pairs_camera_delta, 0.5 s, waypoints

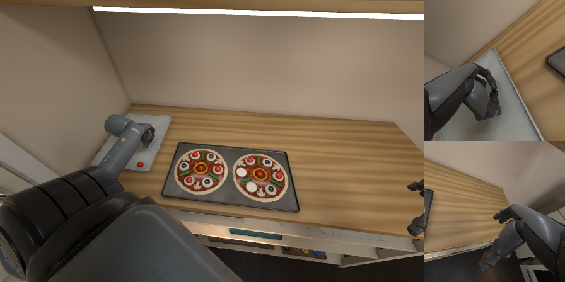R 446 145 351, 0 67 74, 71 -52 48, 96, tips 17 -13 122, 29 106 123, 6 107 125, -18 107 121. L -293 3 770, 1 67 74, -3 74 -67, 7, tips 17 -29 107, 25 -61 109, 6 -44 69, -13 -41 62. Base. Head 38 48. Camera 1451, 0 -67 -74

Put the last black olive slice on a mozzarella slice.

R: position x=+0 y=+0 z=+0 | L: position x=+190 y=-9 z=-26 rotation rx=+0.1 ry=+17.3 rz=+19.0 grip=-2 thumb thumb_x=+0 thumb_y=-1 thumb_z=-1 index index_x=+0 index_y=+2 index_z=-1 middle middle_x=+0 middle_y=+0 middle_z=+0 ring ring_x=+0 ring_y=+0 ring_z=+0 | base forward=+0 left=+0 turn_left=+0.0 | head pan=-0.1 tilt=+0.0
